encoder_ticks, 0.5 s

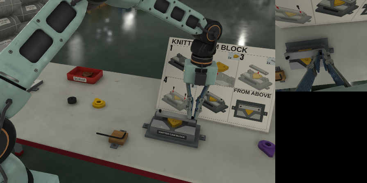R joints 23 47 -30 75 24 64 -59, 476 -395 85, -1 -1 -100, 5 -100 1, 9. Torso joints 287. Base. Camera -229 -340 530, 86 17 -48, 21 -98 3
2313,2581,1702,2901,2315,2782,1379,9,287,0,0,2048

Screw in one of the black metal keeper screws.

2226,2627,1541,2902,2449,2819,2053,0,287,0,0,2048
